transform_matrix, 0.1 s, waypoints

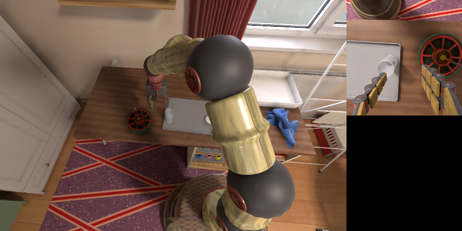R 538 283 197, 0 0 -100, 0 100 0, 73. Camera 44 196 926, 50 1 -86, 2 -100 0
matrix: -1.000 -0.001 0.000 0.538 -0.001 1.000 0.004 0.283 0.000 0.004 -1.000 0.197; gripper: 0.073

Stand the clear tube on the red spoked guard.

matrix: -1.000 0.000 -0.001 0.539 0.000 1.000 -0.001 0.242 0.001 -0.001 -1.000 0.177
